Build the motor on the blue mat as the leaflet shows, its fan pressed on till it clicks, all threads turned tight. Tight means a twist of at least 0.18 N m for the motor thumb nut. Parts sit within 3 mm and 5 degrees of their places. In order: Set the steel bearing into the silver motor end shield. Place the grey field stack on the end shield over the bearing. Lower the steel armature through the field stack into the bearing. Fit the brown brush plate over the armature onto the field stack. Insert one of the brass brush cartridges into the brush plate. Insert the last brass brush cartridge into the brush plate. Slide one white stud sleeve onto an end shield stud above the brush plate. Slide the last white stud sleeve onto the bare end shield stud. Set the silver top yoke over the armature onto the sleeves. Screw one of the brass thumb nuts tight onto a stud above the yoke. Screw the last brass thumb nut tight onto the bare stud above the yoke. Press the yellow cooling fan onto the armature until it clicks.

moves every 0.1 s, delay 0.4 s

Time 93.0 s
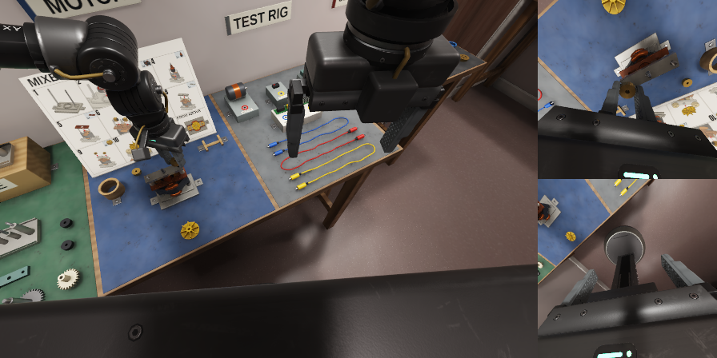C559 R522558297500600500600500508110e585482307 L437625339500600500403500523025e387532313

L500500500
hold
hold
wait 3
L500500500500511500504
L500500500500525500500
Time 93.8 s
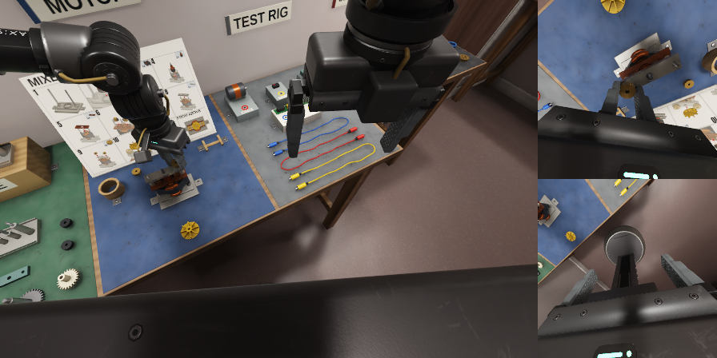C559 R522558297500600500600500508110e585482307 L437626339500600500403500523025e387533314

L500500500500541500500
L500500500500552500500e502494500
L500500500500556500500
L500500500500558500500e504490500
L500500500500559500500
L500500500500559500500
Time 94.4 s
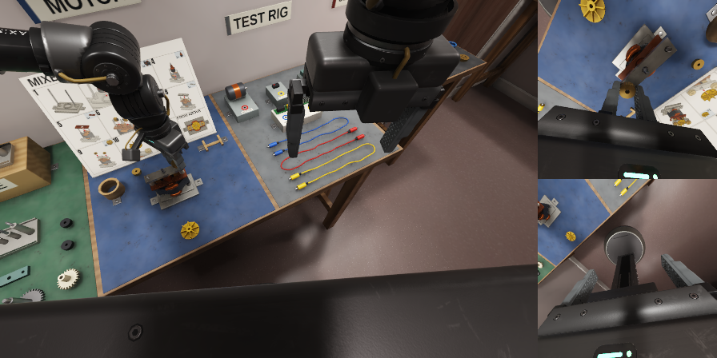C559 R522558297500600500600500508110e585482307 L437626339500600500420500560025e388533314

L500500500500559500500
L500500500500558500500e503492500
L500500500500558500500
L500500500500558500500
L500500500500559500500e504493500
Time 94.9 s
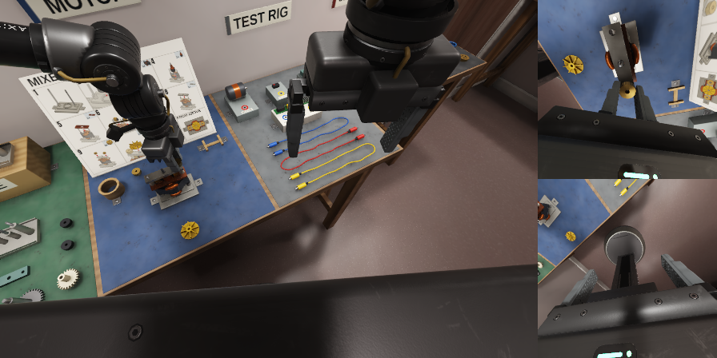C559 R522557297500600500600500508110e585482307 L437626339500600500508500600025e389529314

L500500500500559500500
L500500500500559500500e505491500
L500500500500558500500
L500500500500559500500e500501500
L500500500500559500500
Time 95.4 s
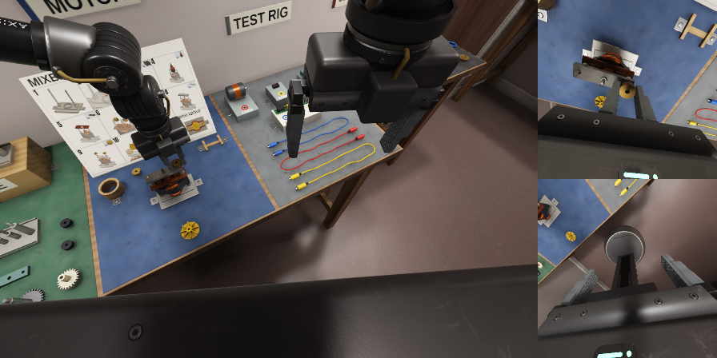C559 R522558297500600500600500508110e585482307 L437626339500600500589500546025e391526314

L500500500500559500500
L500500500500558500500
L500500500500558500500e499501500
L500500500500559500500
L500500500500559500500
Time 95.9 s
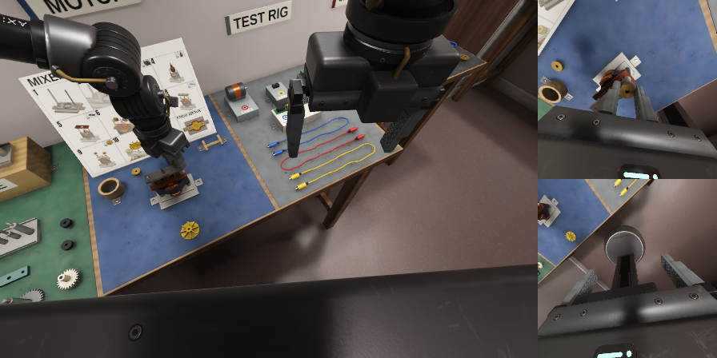C559 R522558297500600500600500508110e585482307 L437626339500600500586500449025e392524314

L500500500500559500500
L500500500500558500500e498504500
L500500500500559500500
L500500500500559500500
L500500500500555500500
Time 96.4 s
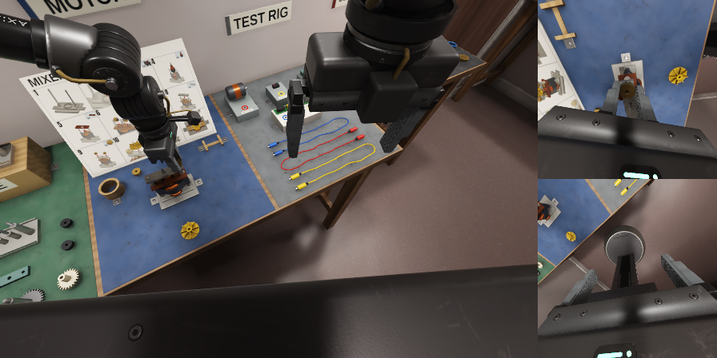C559 R522558297500600500600500508110e585482307 L437627339500600500502500400025e392523314

L500500500500536500500
hold
L500500500500503500500
hold
hold
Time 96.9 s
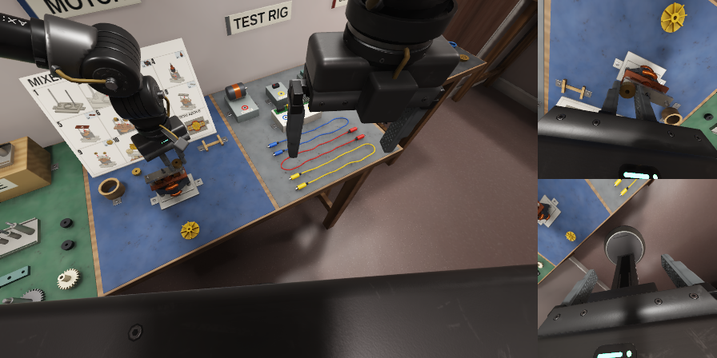C559 R522558297500600500600500508110e585482307 L437627339500600500419500442025e393523314

L500500500500495500510
L500500500500488500508
L500500500500470500500
L500500499500453500500
L500500499500444500500e497506500
L500500500500443500500
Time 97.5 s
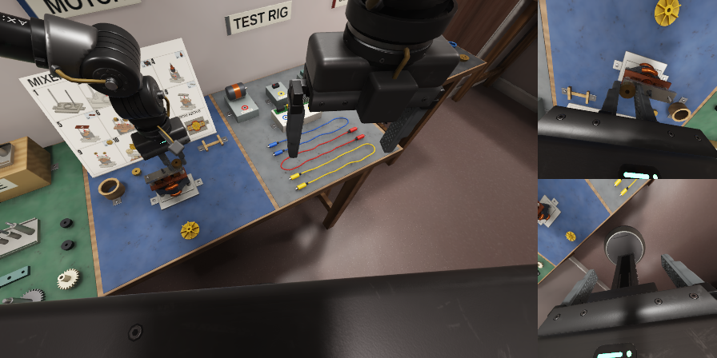C559 R522558297500600500600500508110e585482307 L437627339500600500416500445025e393522314

L500499500500442500500
L500500500500441500500
L500500500500440500500e496506500
L500500500500442500500
L500500500500441500500
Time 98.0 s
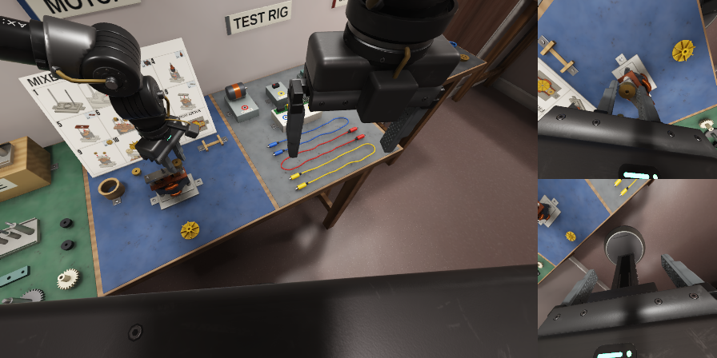C559 R522557297500600500600500508110e585482307 L437626339500600500476500403033e391525314

L500500500500441500500
L500500500500441500500e498506500
L500500500500441500500
L500500499500442500500
L500500499500442500500
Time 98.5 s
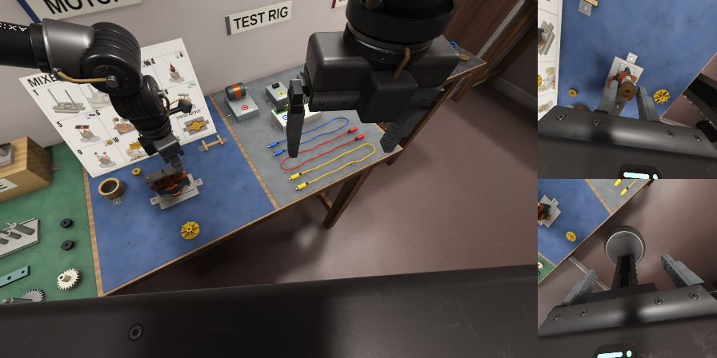C559 R522558297500600500600500508110e585482307 L437626339500600500570500429033e389529314

L500500500500442500500e498505500
L500500500500441500500
L500500500500441500500e501496500
L500500500500441500500
L501499500500442500500e503499501
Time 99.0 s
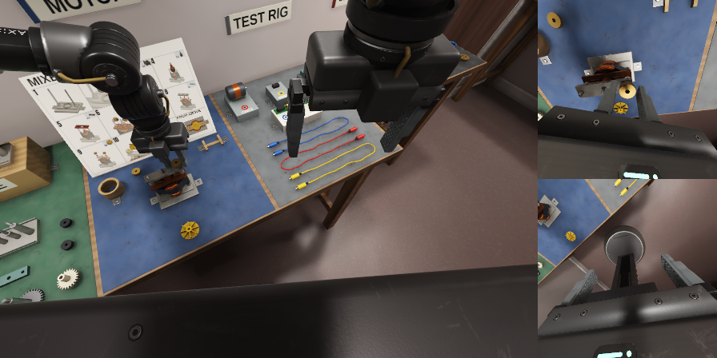C559 R522557297500600500600500508110e585482307 L437626339500600500598500522033e387533314

L501500499500442500500
L500500500500441500500e501498500
L499500500500441500500e502495500
L500499500500441500500
L501500499500442500500
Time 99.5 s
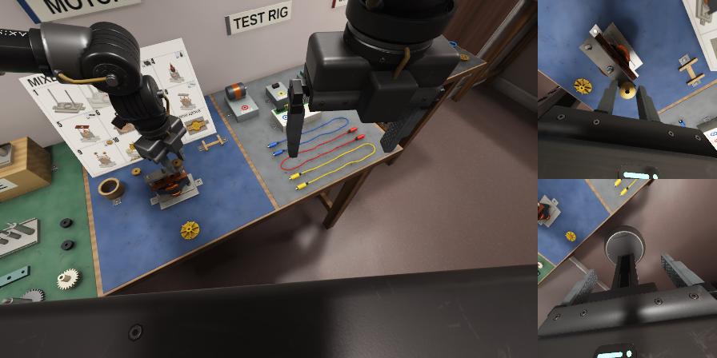C559 R522558297500600500600500508110e585482307 L437626339500600500533500594033e387533314

L500500500500441500500e498505500
L499500500500445500500e502495500
L500500500500464500500
L500500500500485500500e502494500
hold
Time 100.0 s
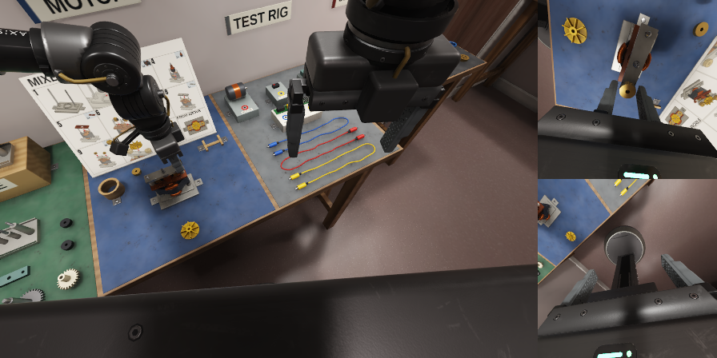C559 R522557297500600500600500508110e585482307 L437626339500600500436500577033e387534314

L500499500
hold
L500500500500503500487
L500500500500507500500
L500500500500520500500
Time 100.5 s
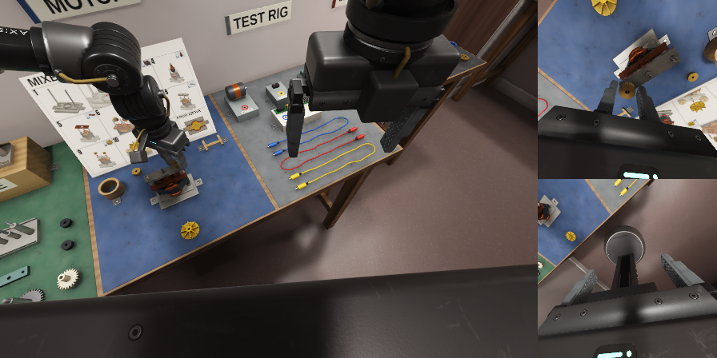C559 R522557297500600500600500508110e585482307 L437626339500600500406500535033e388532314

L500500500500539500500
L500500500500553500500e503493500
L500500500500558500494
L500500500500559500500
L500500500500559500500e504492500
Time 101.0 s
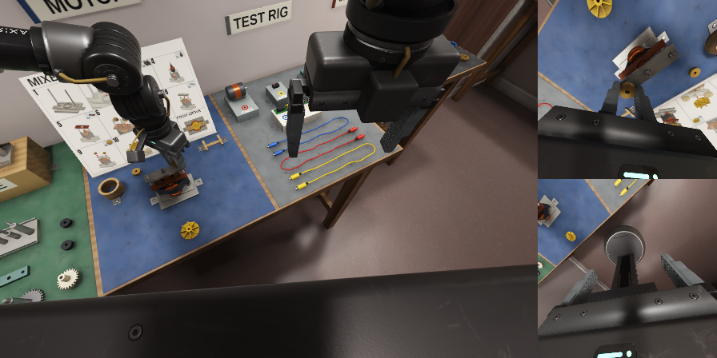C559 R522557297500600500600500508110e585482307 L437626339500600500409500541025e388532314

L500500500500560500500
L500500500500560500500
L500500500500559500500e505492500
L500500500500559500500
L500500500500559500500
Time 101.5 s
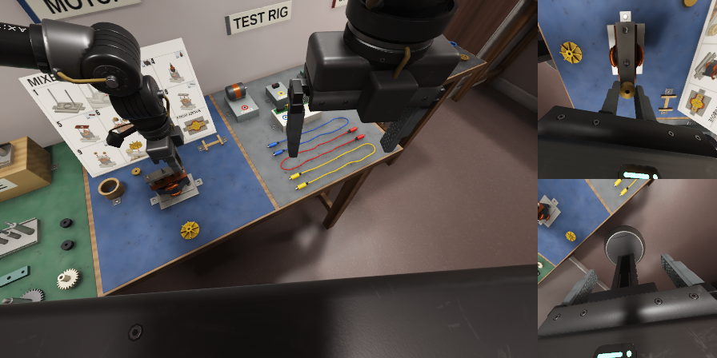C559 R522558297500600500600500508110e585482307 L437626339500600500487500599025e389528314

L500500500500559500500
L500500500500559500500
L500500500500558500500e502500501
L500500500500559500500
L500500500500559500500
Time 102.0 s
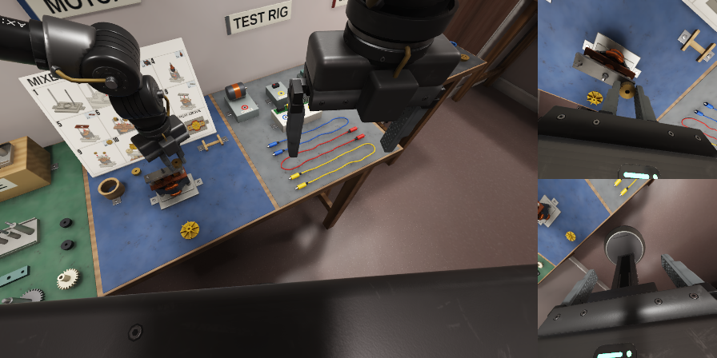C559 R522557297500600500600500508110e585482307 L437626339500600500578500563025e391525314

L500500500500559500500
L500500500500558500500e498503500
L500500500500559500500
L500500500500559500500
L500500500500558500500e500500500
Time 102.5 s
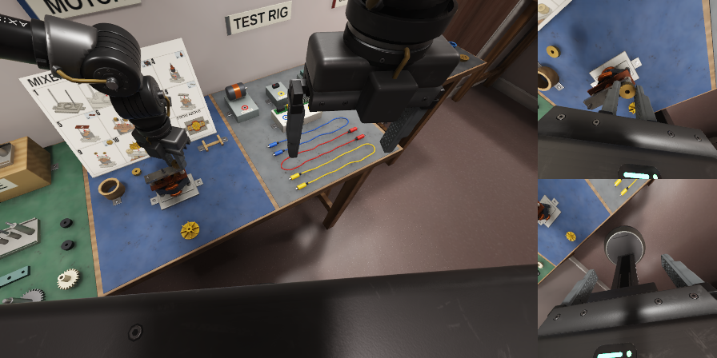C559 R522558297500600500600500508110e585482307 L437627339500600500594500466025e392523314

L500500500500559500500
L500500500500559500500
L500500500500560500500
L500500500500559500500
L500500500500558500500
